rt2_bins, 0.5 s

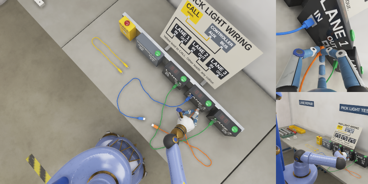R 661 -66 61, 84 -1 -54, 25 -87 42, 7, tips 0 -15 145, 3 2 141, -14 8 145. Base. Camera 390 88 1143, 11 13 -98, 72 -69 -1

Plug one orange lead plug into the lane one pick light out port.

0 138 128 128 128 128 128 255 128 125 130 132 129 130 124 132 131 128 128 128
